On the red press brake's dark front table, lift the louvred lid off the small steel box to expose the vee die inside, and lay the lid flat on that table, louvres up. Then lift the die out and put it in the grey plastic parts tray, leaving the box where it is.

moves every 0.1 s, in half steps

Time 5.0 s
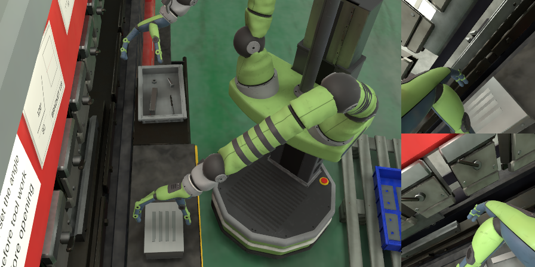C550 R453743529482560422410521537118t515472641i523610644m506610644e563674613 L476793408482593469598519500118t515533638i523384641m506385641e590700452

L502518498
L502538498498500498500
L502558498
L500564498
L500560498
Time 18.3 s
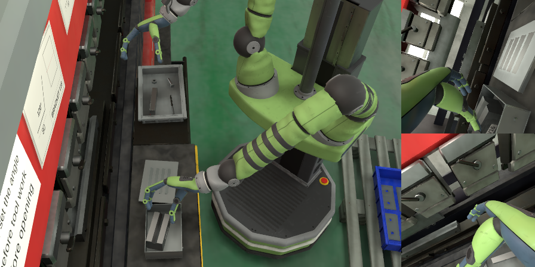C550 R453743529482560422410521537118t515472641i523610644m506610644e563674613 L474795415451573452586532461069t515501645i523417644m506417644e593699450

L502502496500504500500
hold
L502500500500502500500
hold
hold
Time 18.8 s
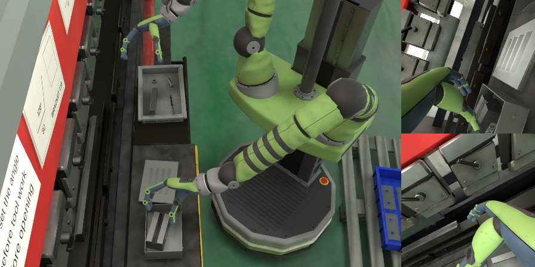C550 R453743529482560422410521537118t515472641i523610644m506610644e563674613 L474796414451573453586532460069t515501645i523417644m506417644e593701448

hold
L500512502
L500526500
L500540500
L502542500
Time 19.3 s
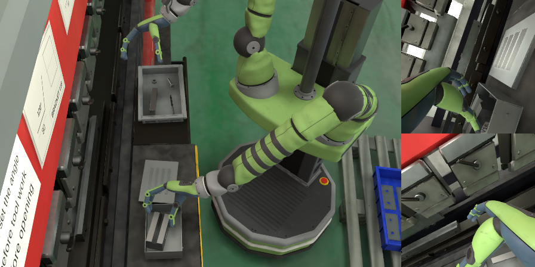C550 R453743529482560422410521537118t515472641i523610644m506610644e563674613 L474800414451573453586532459069t515501645i523417644m506417644e592703447

L502540500
L504534500
L504528500
L504524500
L502516502
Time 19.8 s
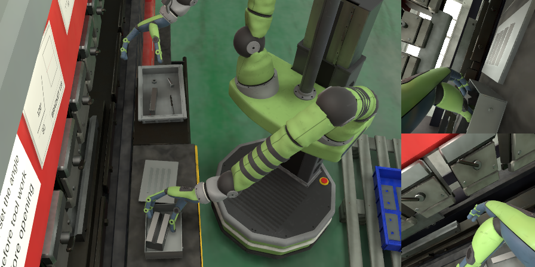C550 R453743529482560422410521537118t515472641i523610644m506610644e563674613 L474808414451573453586532459069t515501645i523417644m506417644e588706446

hold
hold
hold
Lt500495501i500505500m500505500
hold
Lt500495501i500505500m500505500
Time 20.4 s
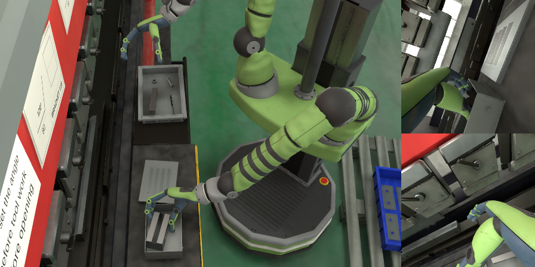C550 R453743529482560422410521537118t515472641i523610644m506610644e563674613 L474808414451573453586532459061t515498645i523422644m506422644e588707445

Lt500501500i500505500m500505500
Lt500501500i500501500m500501500
Lt500488502i499507499m500503499
Lt501474503i499513497m500506498
Lt501466502i498519495m500510497
L502496502500498500500i498520495m500511497
L502494504500494500500t501470501i498522494m500513496
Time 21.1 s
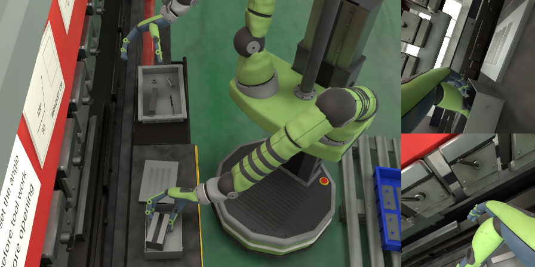C550 R453743529482560422410521537118t515472641i523610644m506610644e563674613 L474808414451573453586532460054t515491647i523423644m506423644e588707445

L502494506500486500500
L502492506500478500500
L505492508500470500500
L507494508498468500500
L506496506498470500500
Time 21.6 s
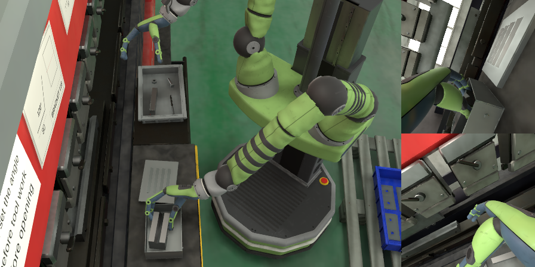C550 R453743529482560422410521537118t515472641i523610644m506610644e563674613 L475808415457573447590533472052t514490648i524424644m507422644e582703454

L506496504498476498500
L506496502500482498500t503473500m499514496
hold
L506496500
hold
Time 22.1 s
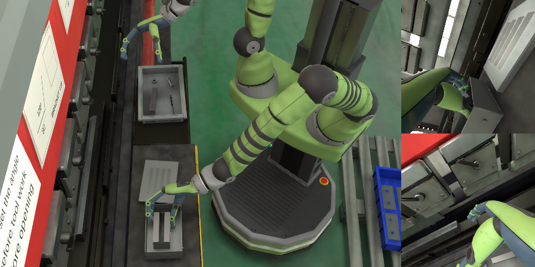C550 R453743529482560422410521537118t515472641i523610644m506610644e563674613 L475808415464573442593532482053t514491647i523423644m506422644e578702461

hold
Lt502486501i499512498m500507499
Lt500501500i500501500m500501500
L506496500500498500500i500499500m500499500
Lt500501500i500499500m500499500
Lt500501500i500499500m500499500
Lt500502500i500499500m500498500
Lt500507498i499496499m500496499
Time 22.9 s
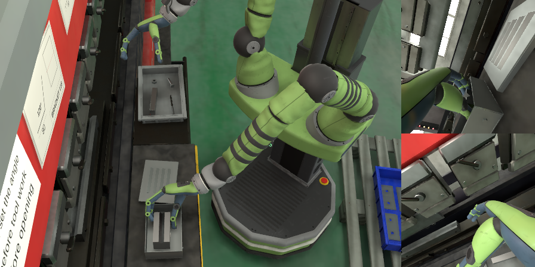C550 R453743529482560422410521537118t515472641i523610644m506610644e563674613 L476808415464573442593532483060t514494647i524419644m507418645e578701462

L502498500m499496499
Lt501505498m499499499
Li499500500m500501500
L502500496i500501500
L501500486500502500500t500501500m500501500
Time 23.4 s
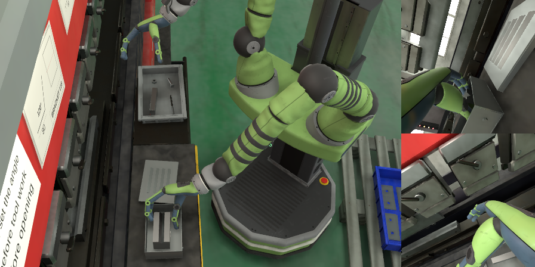C550 R453743529482560422410521537118t515472641i523610644m506610644e563674613 L476808415464573442593532483069t515500645i523417644m506417644e578702462

L500500474500504500500
L500500466500504500500
L500500466500506500500
L500500468
L500500474
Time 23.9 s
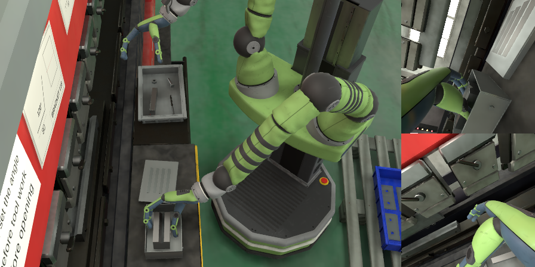C550 R453743529482560422410521537118t515472641i523610644m506610644e563674613 L475809408463573443593532480070t515501645i523417644m506417644e580704456

L501500484500502502500
hold
hold
hold
Lt500498500i500503500m500503500
Lt500495500i500505500m500505500
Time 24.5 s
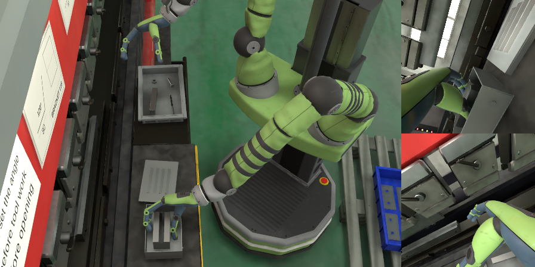C550 R453743529482560422410521537118t515472641i523610644m506610644e563674613 L475809407462573443592532479067t515500645i523419644m506418644e580705454

Lt500495501m500505500
Lt500501500i500505500m500505500
Li500505500m500505500
Lt500494501i500502500m500501500
Lt500480503i499508499m500503499
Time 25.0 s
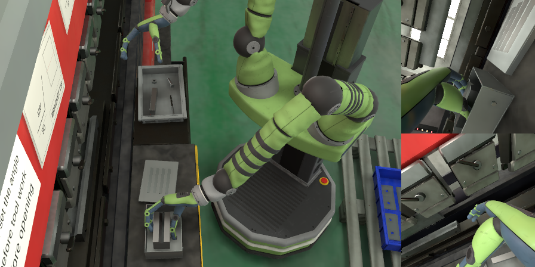C550 R453743529482560422410521537118t515472641i523610644m506610644e563674613 L475809407462573443592532479060t515498645i523424644m506423644e580705454

Lt501468503i499515496m500507497
L502494500t501467502i498519495m500510497
L500484502t501469501i498521494m500513496
L500472502i498522494
L502456502
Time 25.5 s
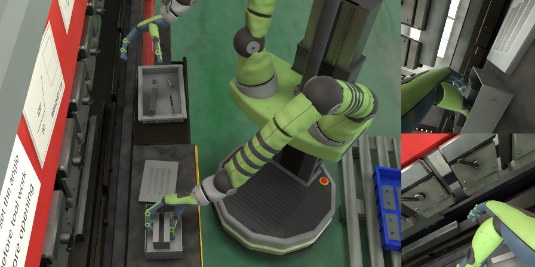C550 R453743529482560422410521537118t515472641i523610644m506610644e563674613 L475809407462574444593532479053t516491647i523424644m506423644e581705454

L502442502
L502436502t500469500i498521495m499511497
L504446504
L504462502
L504468506
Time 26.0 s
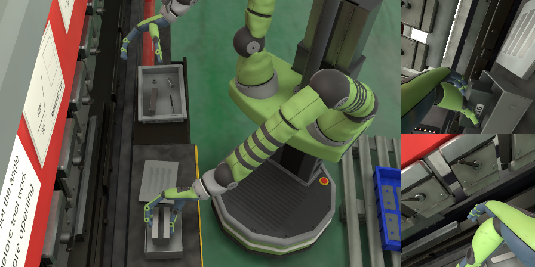C550 R453743529482560422410521537118t515472641i523610644m506610644e563674613 L476800406462573443593532479052t516490648i524423645m506423644e584700456

hold
hold
hold
L506504502
L510518503
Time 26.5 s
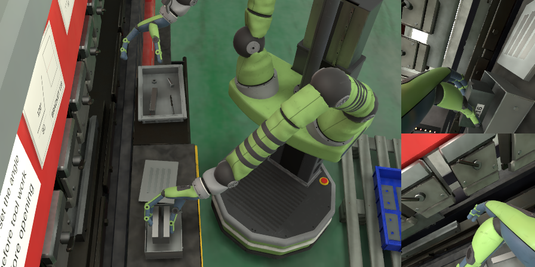C550 R453743529482560422410521537118t515472641i523610644m506610644e563674613 L476800407462573443592532479052t516490648i524423645m506423644e585699456

L512530503
L510530503
L506522502
L504518504
L504506504
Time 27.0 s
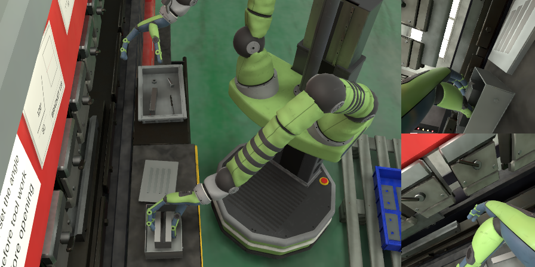C550 R453743529482560422410521537118t515472641i523610644m506610644e563674613 L477807407462573443592532479052t516490648i524423645m506423644e582703455

hold
hold
L502502500t500478501i498516496m500509497
Lt500493501i499506499m500503499
Lt500501500i500499500m500499500
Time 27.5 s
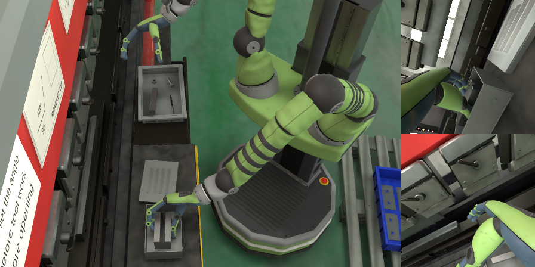C550 R453743529482560422410521537118t515472641i523610644m506610644e563674613 L477808407462573443592532479054t515491648i524422645m507422645e581704454

L504500502t501502500i500499500
Lt500501500i500498500m500498500
L504502502t500501500i500498500m500498500
Lt500505499i500495500m500496500
Lt499507498i499497499m500497499
Li499499499m500499499
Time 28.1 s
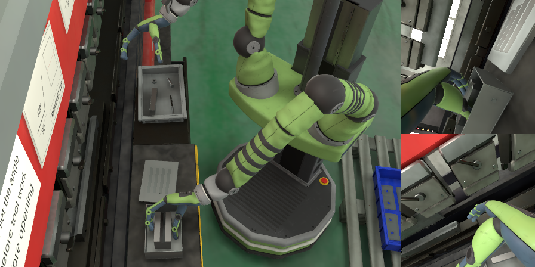C550 R453743529482560422410521537118t515472641i523610644m506610644e563674613 L477808407462573443592532479067t515498646i524417644m506417644e582704454

L500502502502498496500
L498504502504496494500t500501499m500501500
L496506504506494494500
L498506502506494494500
hold
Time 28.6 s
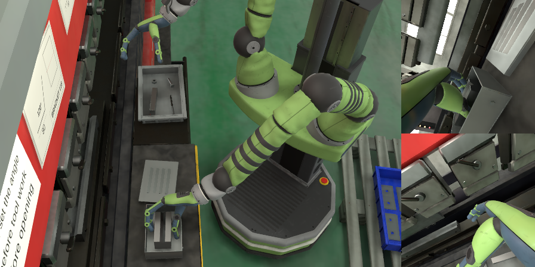C550 R453743529482560422410521537118t515472641i523610644m506610644e563674613 L476810407466576444594529483068t515500645i523417644m506418644e580704456

L500498502502498498500
L502498502
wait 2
Lt500497501i500503500m500503500
Lt500495501i500505500m500505500
Li500505500m500505500
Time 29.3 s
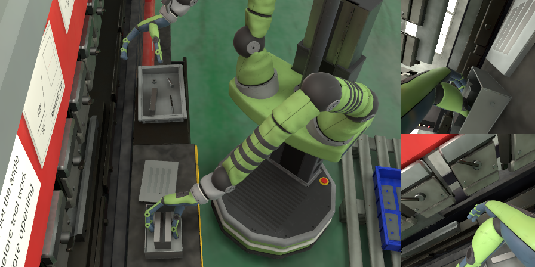C550 R453743529482560422410521537118t515472641i523610644m506610644e563674613 L476810407467577445594529484061t515497646i523421644m506421644e580704456

Lt500501500i500505500m500505500
Lt500501500i500501500m500501500
Lt500489502i499507499m500504499
Lt501475503i498514497m500507498
Lt501466502i498520495m499510497
L502494500m499511497
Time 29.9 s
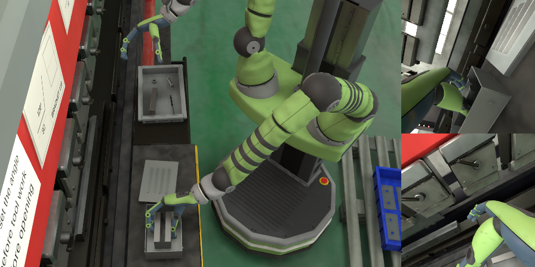C550 R453743529482560422410521537118t515472641i523610644m506610644e563674613 L476810407467577445594529484053t515491648i523423644m506423644e580704456

L500484500i498522494m500513496
L500470500
L500454500
L500440500
L500434504t500470500i498521495m499512497
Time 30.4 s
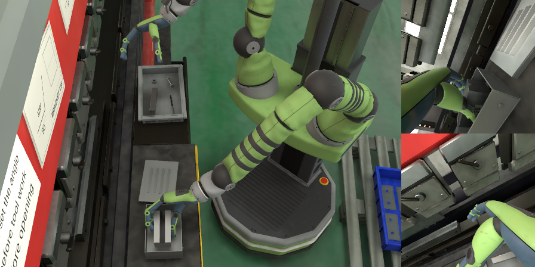C550 R453743529482560422410521537118t515472641i523610644m506610644e563674613 L476805407468577445595528484052t516490648i523424644m507423644e582702457

L504436506
L504452504
hold
L502484504
hold
hold
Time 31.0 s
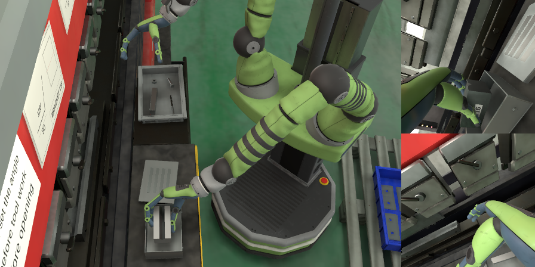C550 R453743529482560422410521537118t515472641i523610644m506610644e563674613 L476799407468577445595528484052t517489648i524423645m507423645e584698459

hold
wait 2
Le509506483
Le512508475
L504482504e518506475
L504466504e523496482
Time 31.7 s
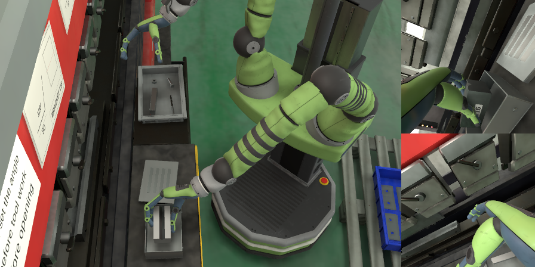C550 R453743529482560422410521537118t515472641i523610644m506610644e563674613 L476799407468577444595528484052t517489648i524423645m507423645e585699457

L504444506502500502500e526484494
L503420514e525468518
L501412536e521460541
L501428574e509456566
L500454610e494458585
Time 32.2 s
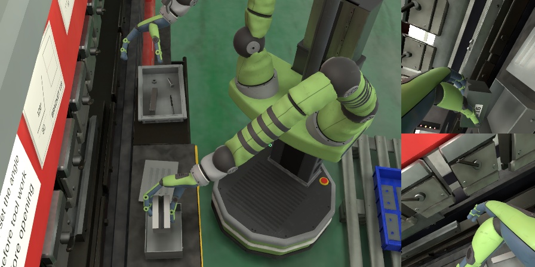C550 R453743529482560422410521537118t515472641i523610644m506610644e563674613 L476787411467577445594529484051t517489648i524423645m506423645e590693462

L499476634e483464597
L498488640500498500500e477470602
L500492640
L500492640
L500492640500498502500
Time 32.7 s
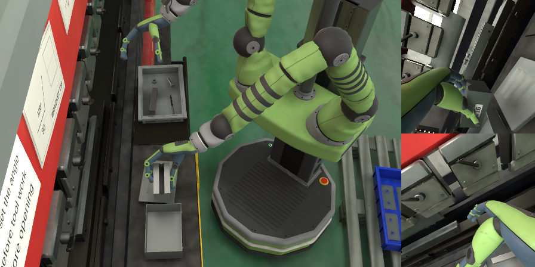C550 R453743529482560422410521537118t515472641i523610644m506610644e563674613 L475786440468577445595529484051t517489648i524423645m506423645e586686483

L500490640
L500490640
L500490640500498500500
L500492640
L500492640500498500500
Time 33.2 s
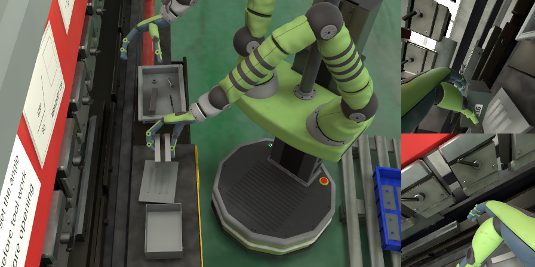C550 R453743529482560422410521537118t515472641i523610644m506610644e563674613 L473786470468577445595529485051t517489648i524423645m506423645e584684506

L500492640
L498492640
L498492640500498502500
L500490640e514526621
L500490638e518530621
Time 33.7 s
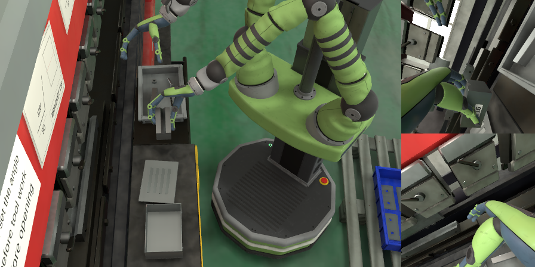C550 R453743529482560422410521537118t515472641i523610644m506610644e563674612 L472787499469577444595529486051t517489648i524423645m506423645e585687532

L500490636e517530603
L499496632500498500500e509522566
L501500628e498516530
L502504616e491516519
L503504600e489516515
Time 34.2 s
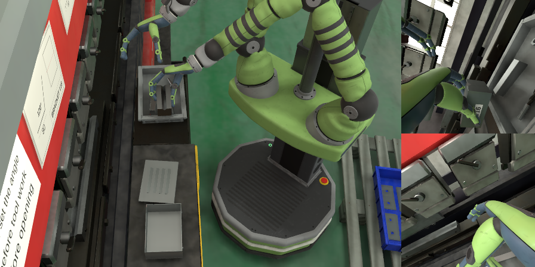C550 R453743529482560422410521537118t515472641i523610644m506610644e563674612 L471788527469577444595529488051t517489648i524423645m506423645e587691546

L501500578e491516517
L502498556e493512513
hold
L505492514
hold
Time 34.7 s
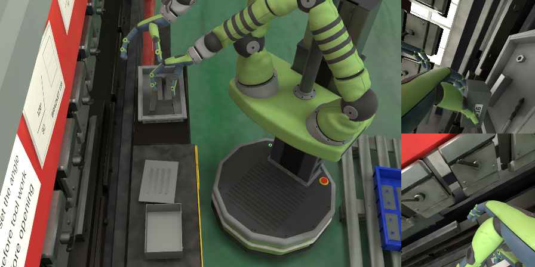C550 R453743529482560422410521537118t515472641i523610644m506610644e563674612 L470790538470577443595529488051t517489648i524423645m506423645e585694549

L504488502
hold
hold
Le488496477
Le481492457
Le472488440
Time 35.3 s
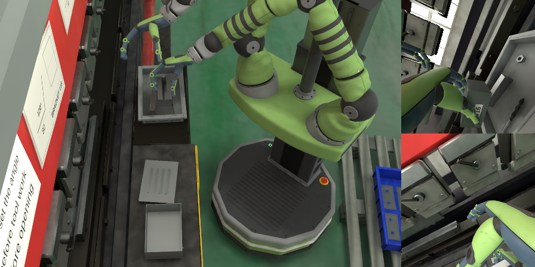C550 R453743529482560422410521537118t515472641i523610644m506610644e563674612 L470790538469577444595529487051t517489648i524423645m506423645e585693548

Le465488426
L504490502e458488411
L504502502500500502500e452492411
L504520502500500504500
L504536502
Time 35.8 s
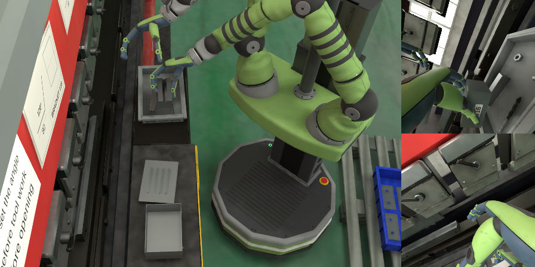C550 R453743529482560422410521537118t515472641i523610644m506610644e563674612 L470793538469576443595529488051t517489648i524423645m506423645e580693540

L504544504501502508500
L507544508
L504538504501500508500
L500526502501500508500
L496520500499500510500
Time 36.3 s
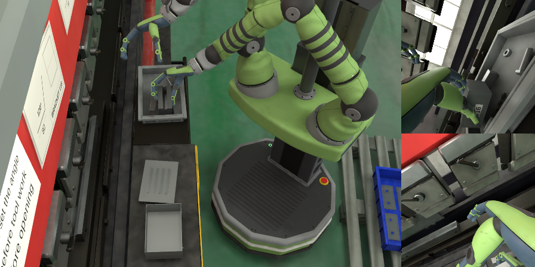C550 R453743529482560422410521537118t515472641i523610644m506610644e563674612 L470803538466575443593533487051t517489648i524423645m506423645e574698540

L494514504497500508500
L497512508495500508500
L499508512492500507500
L501508514492498505500
hold
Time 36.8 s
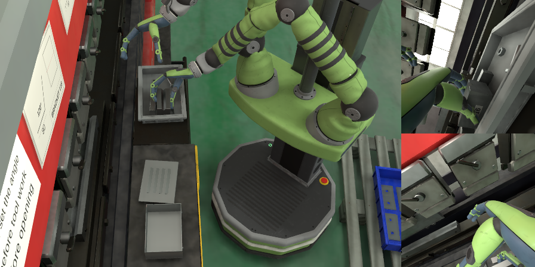C550 R453743529482560422410521537118t515472641i523610644m506610644e563674612 L469807540463571440592536486052t515490648i524424645m507423645e572702545

L502498506
L504496504500500502500
hold
hold
L502494502t502477500i498517495m499510496
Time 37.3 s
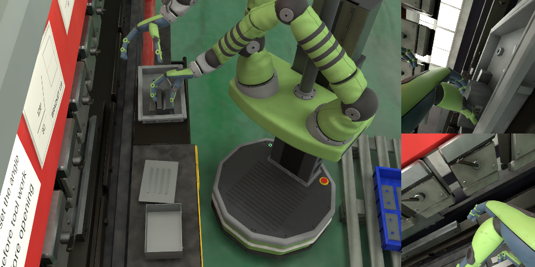C550 R453743529482560422410521537118t515472641i523610644m506610644e563674612 L469807540462570439592537485052t515490648i523424645m507423645e572703546

L502500500t501491501i499507499m500504499
Lt500500501i500499500m500499500
Lt500501500i500499500
L504498500t500501500i500498500m500499500
L504496500t500502500i500498500m500499500
L504478500t500505499i500495499m500495499
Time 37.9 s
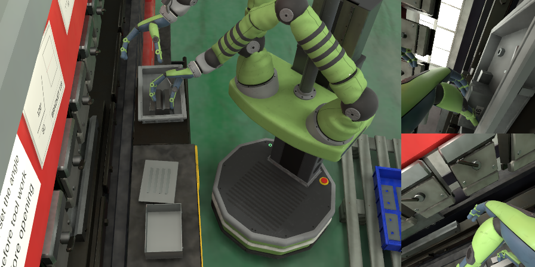C550 R453743529482560422410521537118t515472641i523610644m506610644e563674612 L468806540462570439592537486058t515493648i524420645m507419645e571703546

L504456500t500514497i500490499m499490499
L504434498t500518496i500486499m499486498
L508420495500500498500t500517498i500485499m500485499
L521414483t500517498i500484500m500485500
L540418467t500516497i499486500m500486500
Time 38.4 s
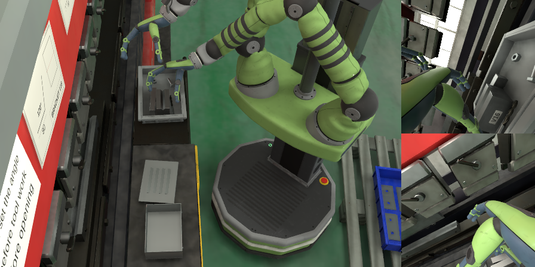C550 R453743529482560422410521537118t515472641i523610644m506610644e563674612 L469794539463570439592536485100t515515645i524400644m506400644e577696542

L564432447
L584446434m500496500
L593458425i500499500
L593464425
L578470436
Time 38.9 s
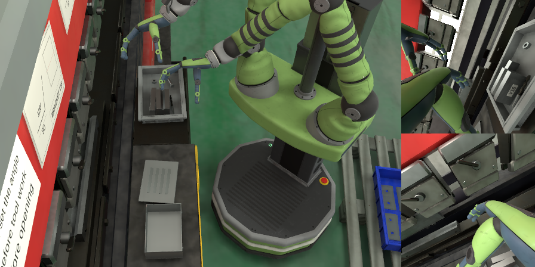C550 R453743529482560422410521537118t515472641i523610644m506610644e563674612 L485782526462570439592537485118t515526641i523391644m506391644e592682531

L559476452
L536486471
hold
hold
hold
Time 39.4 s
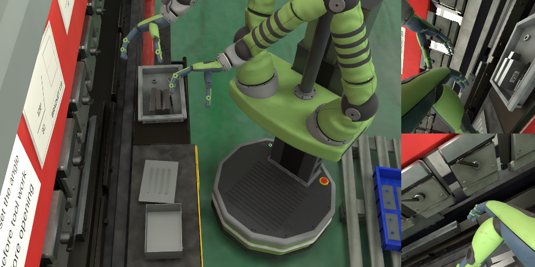C550 R453743529482560422410521537118t515472641i523610644m506610644e563674612 L493779520463570439592536485118t515526641i523391644m506391644e599678525

hold
hold
hold
hold
hold
